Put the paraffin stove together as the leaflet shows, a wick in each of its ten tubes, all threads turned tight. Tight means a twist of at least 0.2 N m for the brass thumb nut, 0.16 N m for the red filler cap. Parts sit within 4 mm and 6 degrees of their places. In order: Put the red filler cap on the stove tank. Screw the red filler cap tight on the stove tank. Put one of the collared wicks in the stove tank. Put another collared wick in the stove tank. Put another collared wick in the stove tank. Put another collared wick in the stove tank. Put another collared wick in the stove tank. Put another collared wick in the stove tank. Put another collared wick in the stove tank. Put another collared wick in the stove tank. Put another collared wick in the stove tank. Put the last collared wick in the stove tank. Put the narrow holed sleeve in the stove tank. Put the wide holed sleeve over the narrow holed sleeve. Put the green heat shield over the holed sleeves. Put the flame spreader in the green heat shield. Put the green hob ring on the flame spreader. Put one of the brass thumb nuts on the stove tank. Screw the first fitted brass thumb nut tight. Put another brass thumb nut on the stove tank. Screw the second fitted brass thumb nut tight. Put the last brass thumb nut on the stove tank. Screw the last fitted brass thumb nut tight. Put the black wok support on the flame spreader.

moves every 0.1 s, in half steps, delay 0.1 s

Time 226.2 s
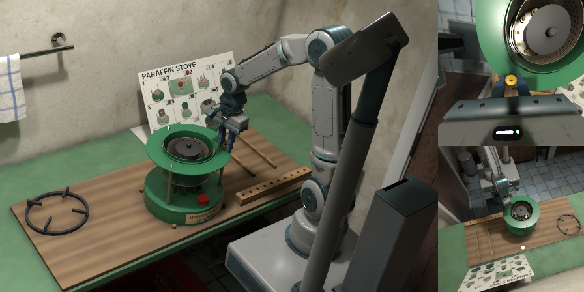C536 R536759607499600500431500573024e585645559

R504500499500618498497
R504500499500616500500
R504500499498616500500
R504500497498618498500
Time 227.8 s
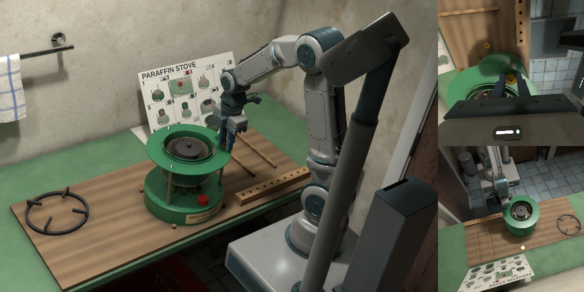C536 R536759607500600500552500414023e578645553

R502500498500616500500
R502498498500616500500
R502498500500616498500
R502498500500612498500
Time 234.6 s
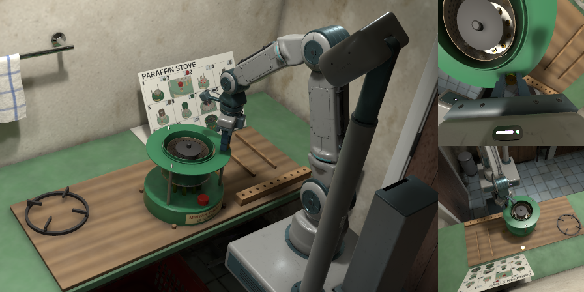C536 R536759607500600500539500592023e582645557

R504500497498616500500
R504500497498616498500
R504500497498616498500
R504500497500616498500
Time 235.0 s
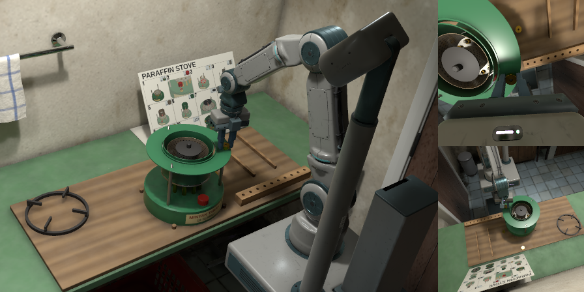C536 R536759608499600499594501533023e581645556

R504500497500616498500
R504500497498616500500
R504500497498618500500
R502500498500616498500
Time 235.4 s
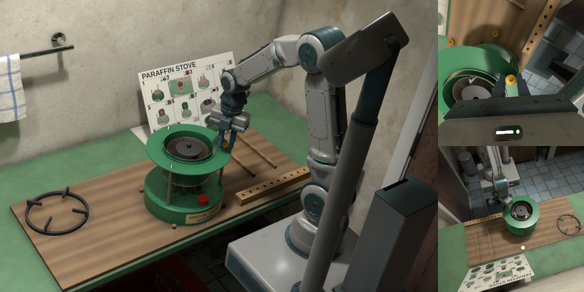C536 R536759608499600500588500452023e579645554

R502500498500616498500
R502500498500616500500
R502500498500616500500
R502500498498616500500
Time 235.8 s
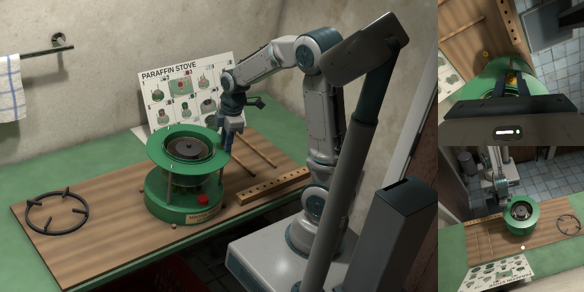C536 R537759607500600500523500403023e577645553

R502500498498616500500
R502500500500616500500
R502500500500612498500
R502500500500574498500
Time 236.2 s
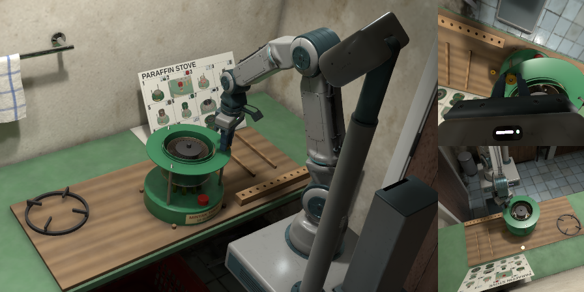C536 R536759607499600500443499418023e575645551

R502500500500530500500
R502500500500506500500
hold
hold
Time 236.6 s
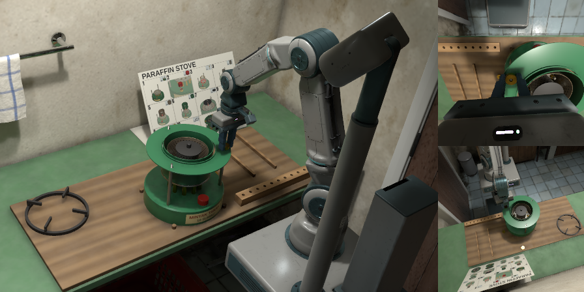C536 R536760607500600499426499433023e574646550

R502500500500498500509
hold
hold
R500498500500500500500
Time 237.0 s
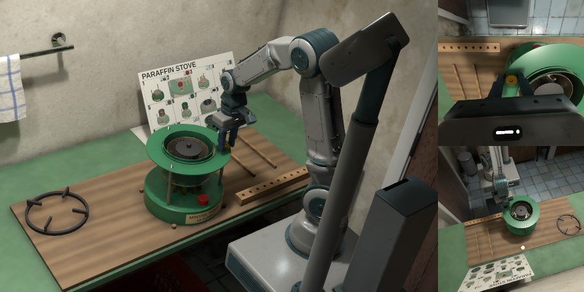C536 R537760607500600499426499433032e574646550

R498500500500496500500
R498500500500460500500
R500500500500420500500
R500500502500396500500
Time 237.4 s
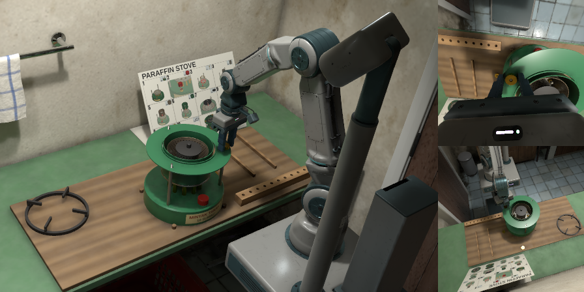C536 R536760607500600499440499420032e575646551

R502500500500392500500
R500500500500392500500
R500500500500392500500
R500500500500390500500
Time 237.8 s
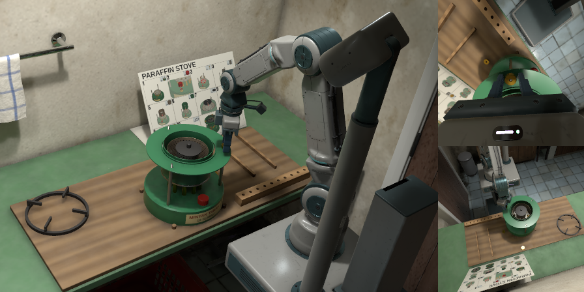C536 R537759607500600499513499401032e577645552

R500500500500390500500
R500500500500392500500
R500500500498392500500
R500500500498390500500
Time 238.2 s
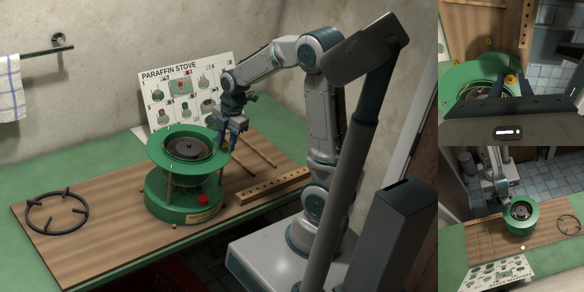C536 R537760607500600500579500439032e578645553

R500500500500396500500
R500498500500430502500
hold
R500500500
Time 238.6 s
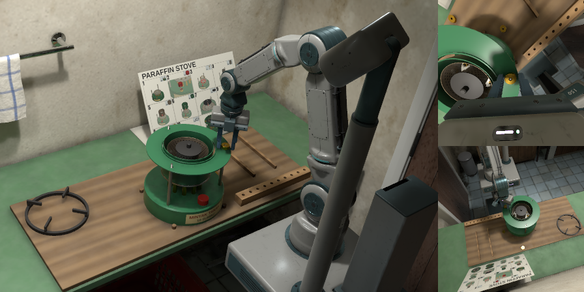C536 R537759607500600499600500495032e580645555

hold
R500500500500500500487
hold
hold
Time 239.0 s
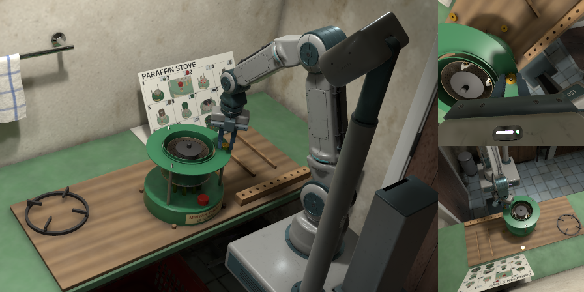C536 R536759607499600499600501495023e580645555

hold
R502500500500504500496
R502500500500532498500
R502500500500566498500
R502500500500586500500
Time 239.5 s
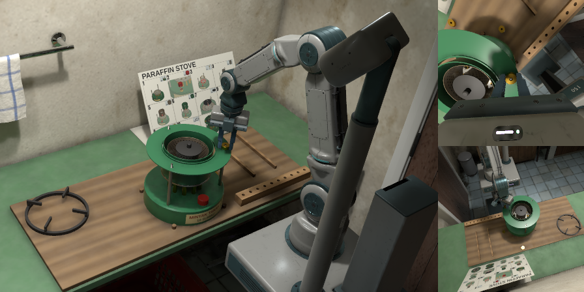C536 R536759607500600499598500481023e580645555

R502500500500590500500
R504500499500590498500
R504500499500590498500
R504500499500590500500
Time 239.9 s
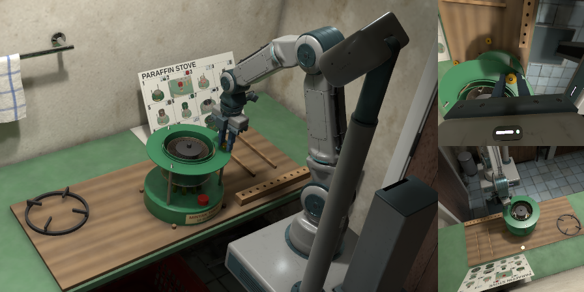C536 R536759607500600499567500426023e578645554

R504500499500590500500
R504500499500586498500
R504500499500578498500
R504500499500564500500
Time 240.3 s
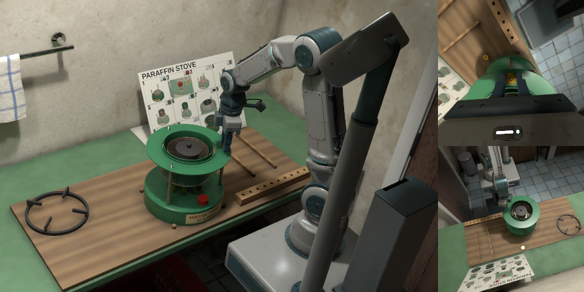C536 R536760607500600500511500401023e577645552

R502500498500550500504
R500500498500530500500
R500500498498512500504
R500500500498504500500
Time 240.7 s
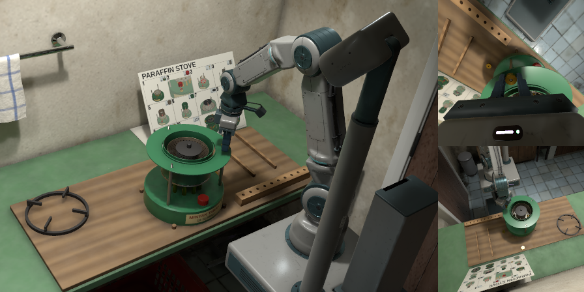C536 R537760607500600500482500402025e576645552

hold
hold
hold
R500500500500500500510
